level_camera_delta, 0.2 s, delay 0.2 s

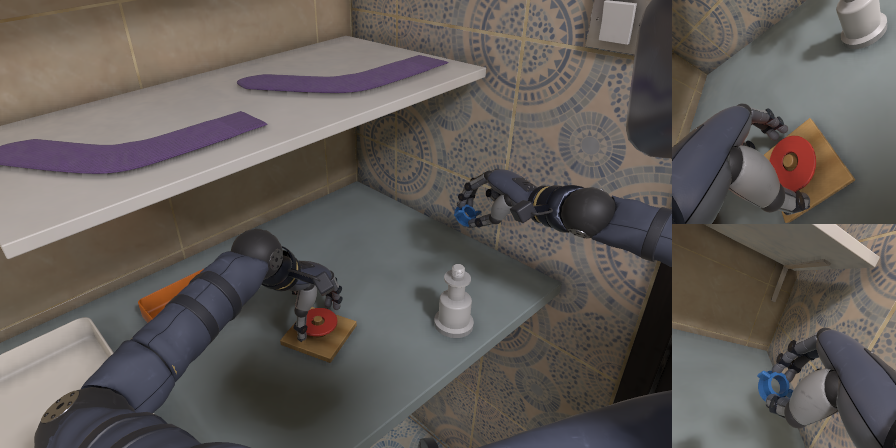R 215 509 820, -48 77 42, -22 -57 79, 22, tips 16 27 124, 25 64 125, 6 63 125, -10 43 56, -22 42 51. L -66 631 692, 0 100 0, -55 0 -84, 77, tips 15 -2 125, 24 -94 126, 6 -93 125, -10 -40 65, -21 -39 59. Base. Camera 674, -3 54 84, 100 5 0

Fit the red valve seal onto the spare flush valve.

R500500500500500500485t504531488i496483494m499486493r500500500l501499501 L500505501500500500489t500496500i500506500m500509500r500500501l500500501 B500500500
